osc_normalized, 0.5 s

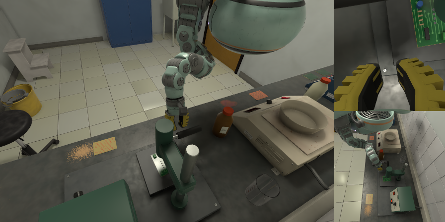R 194 364 153, -22 25 -94, 75 66 0, 20. Camera 136 770 640, 18 -68 -71, -96 -28 3

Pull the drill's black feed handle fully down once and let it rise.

[0.004, -0.003, 0.311, 0.000, 0.000, 0.000, 0.59]
